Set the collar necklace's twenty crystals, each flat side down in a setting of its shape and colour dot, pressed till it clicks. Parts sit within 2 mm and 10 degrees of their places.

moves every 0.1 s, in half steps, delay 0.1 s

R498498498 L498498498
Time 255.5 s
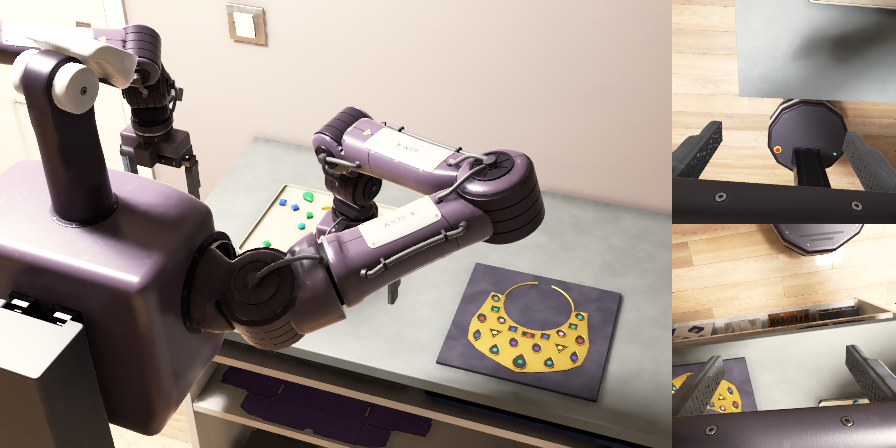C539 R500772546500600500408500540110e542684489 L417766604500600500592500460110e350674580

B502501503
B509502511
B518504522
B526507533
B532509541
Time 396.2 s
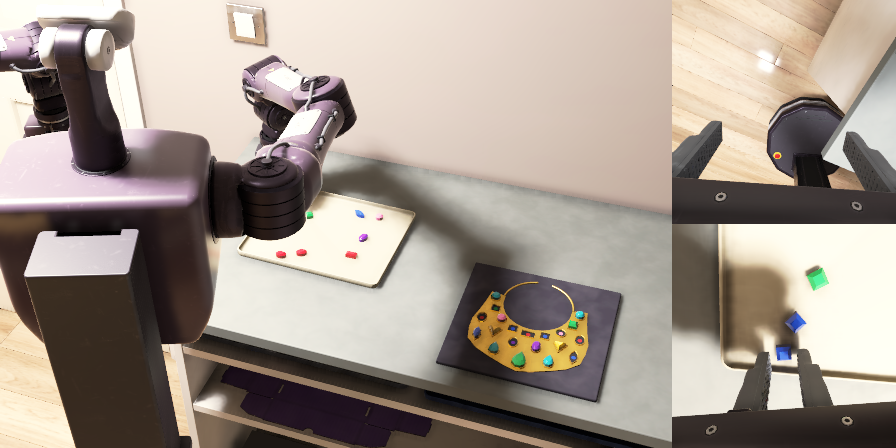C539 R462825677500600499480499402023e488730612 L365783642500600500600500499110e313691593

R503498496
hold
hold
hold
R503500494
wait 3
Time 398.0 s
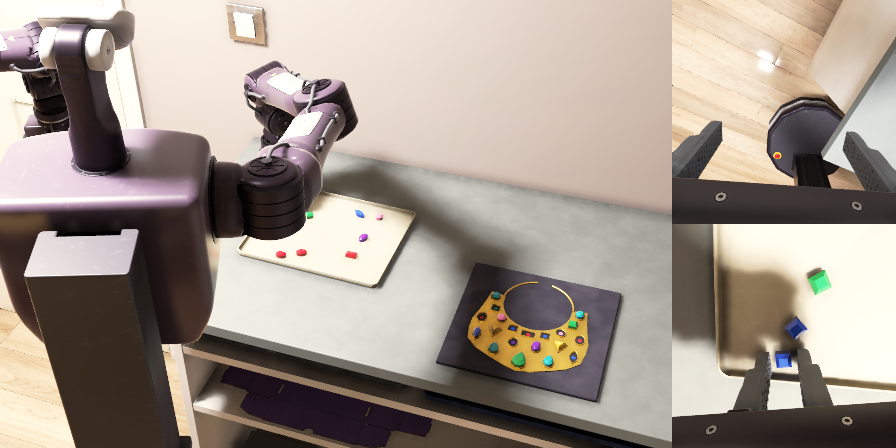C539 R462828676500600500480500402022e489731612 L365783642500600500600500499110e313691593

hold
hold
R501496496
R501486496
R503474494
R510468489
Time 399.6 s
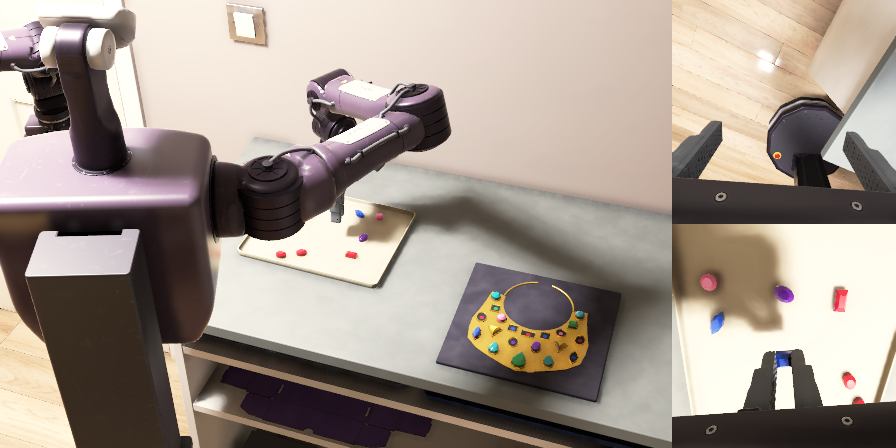C539 R493818648499600501475501403013e526722590 L365783642500600500600500499110e313691593

R579500424498504498500
R579498424
R577498424500502500500
R577498424500504500500
R577498426500504500500
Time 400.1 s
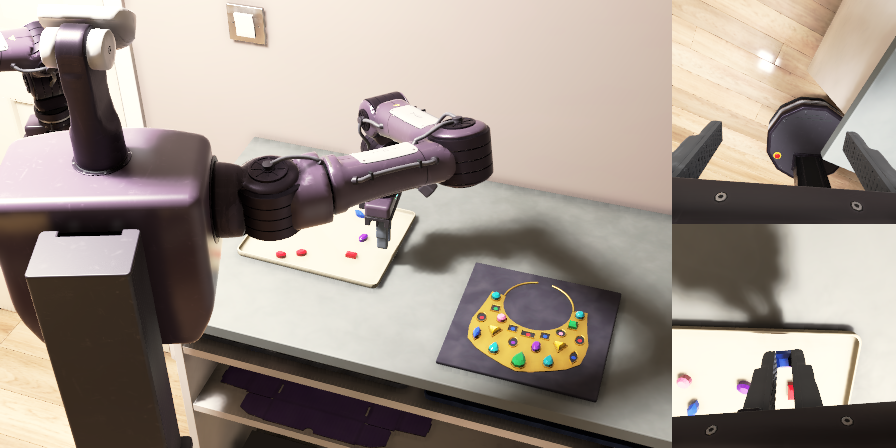C539 R516818627500600500472500404013e540722565 L365783642500600500600500499110e313691593

R579498426500504500500
R579498424
R577498424500502500500
R577498424500504500500
R577498424e494510428
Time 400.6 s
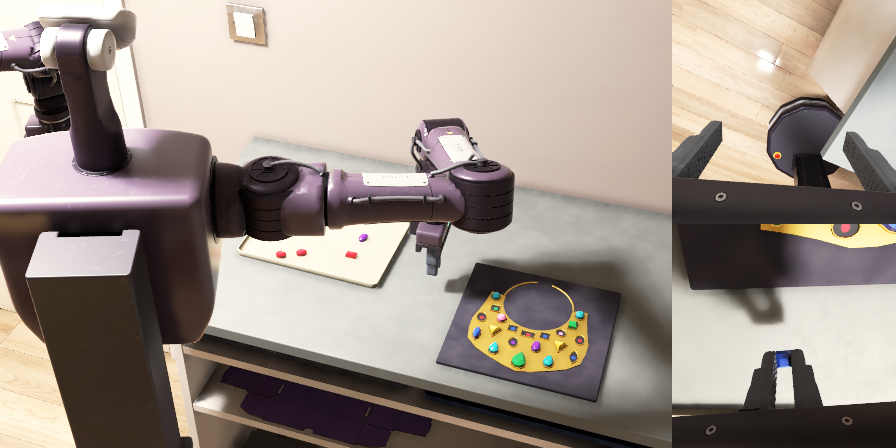C539 R538818607499600500469500405013e544723540 L365783642500600500600500499110e313691593

R577500424498502498500e491512434
R577502426500504498500
R575502428500504500500
R568506433500504500500
R558508446
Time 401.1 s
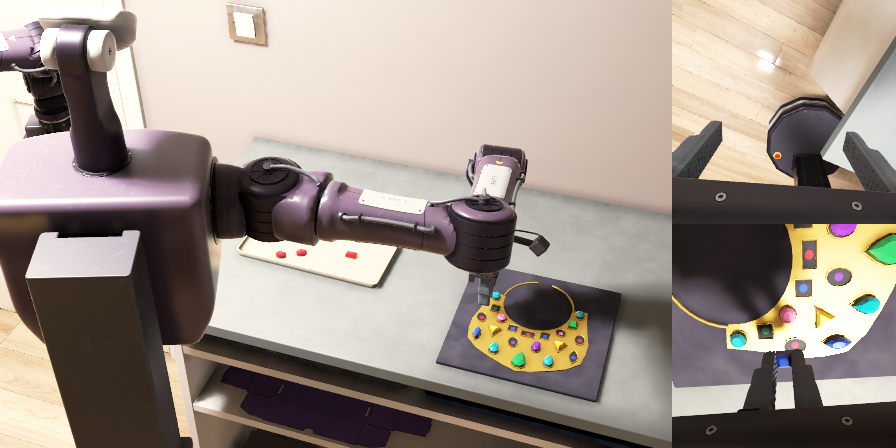C539 R560819587499600500466500406013e542725521 L365783642500600500600500499110e313691593

R542512457500502498500
R529512468500504498500
R519510478
R510508489
R503504494
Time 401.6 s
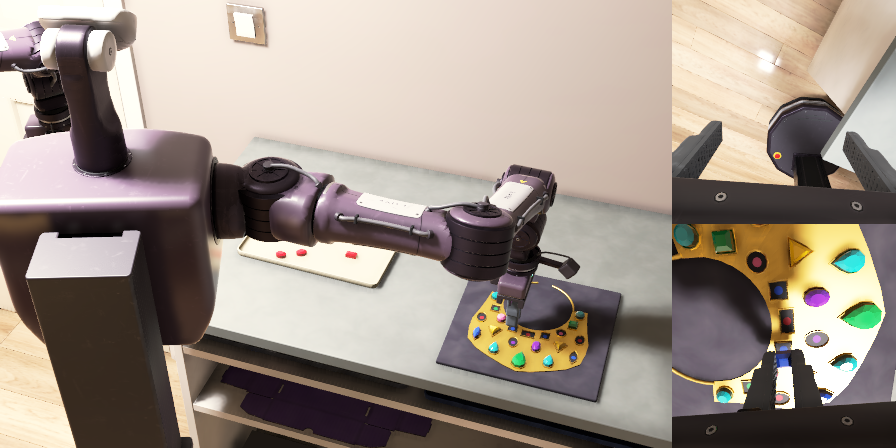C539 R570823578500600500464500407013e540724516 L365783642500600500600500499110e313691593

hold
hold
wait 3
R496498501
hold
R496498499
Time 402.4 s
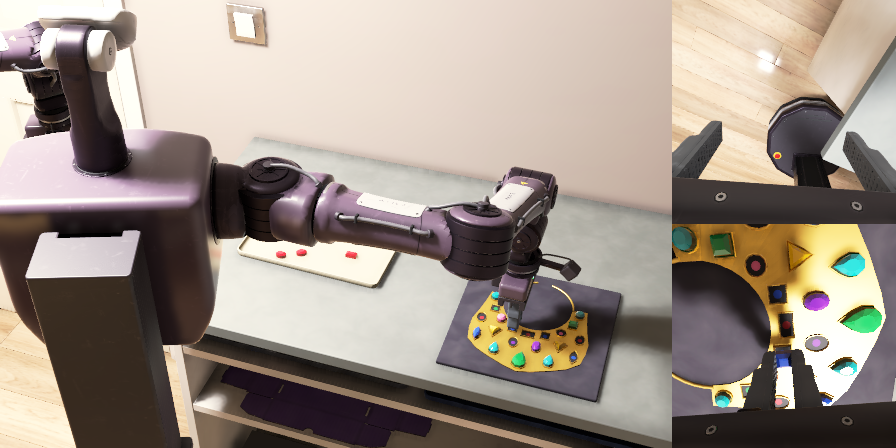C539 R570823577500600500464500407013e540724516 L365783642500600500600500499110e313691593

hold
hold
R498504498500502500500
R498510498
R498510500
R498506500500500500500
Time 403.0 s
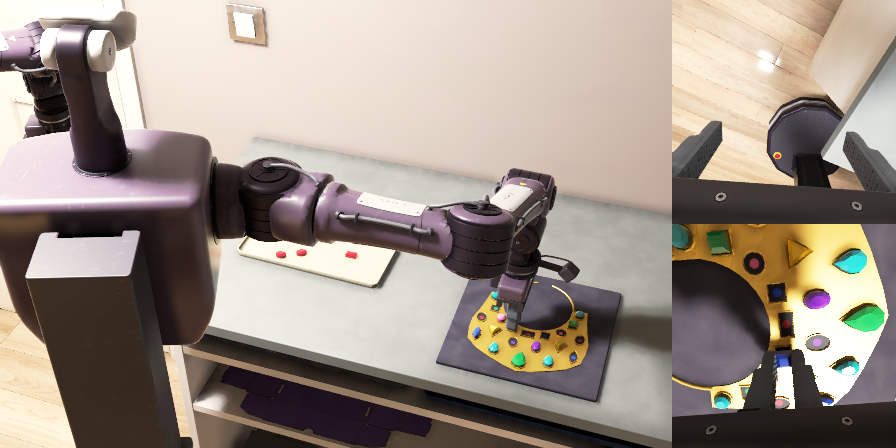C539 R569825577500600500463500407013e541724517 L365783642500600500600500499110e313691593

R498504498
R498504498
R496506497e501510504
R496512497e503508508
R498516498
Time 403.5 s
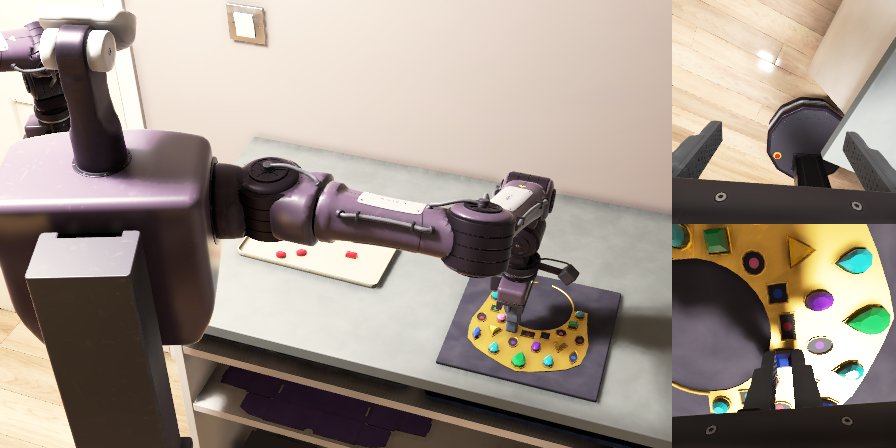C539 R569826578500600500463500407013e541725517 L365783642500600500600500499110e313691593

R498516498
R498518498
R498516498
R498510498
R498502498
